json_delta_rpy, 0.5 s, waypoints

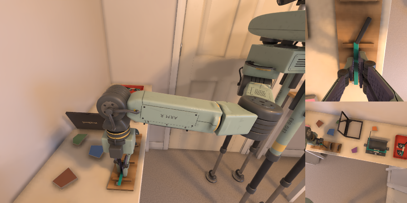R 821 236 29, 0 0 -100, -99 16 0, 8. Base. Camera 772 536 440, -12 -87 -48, -99 12 3

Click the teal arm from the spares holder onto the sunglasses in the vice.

{"arm": {"position": {"x": 0.4, "y": -3.2, "z": 41.8}, "rotation": {"roll": 0.0, "pitch": 0.0, "yaw": 0.5}, "grip": 0.00}, "base": {"forward": 0.1, "left": 0.1, "turn_left": 0.0}}
